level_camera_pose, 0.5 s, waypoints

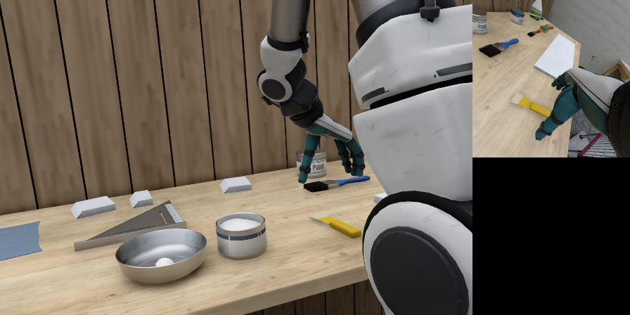R 175 199 769, -3 100 9, 93 0 37, 96, tips 15 -12 123, 21 106 124, 4 106 125, -13 107 122. Camera 333, -2 19 98, 100 8 0
R544550442497600509593500537096t500500500i500500500m500500500r500500500

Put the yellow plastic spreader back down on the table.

done
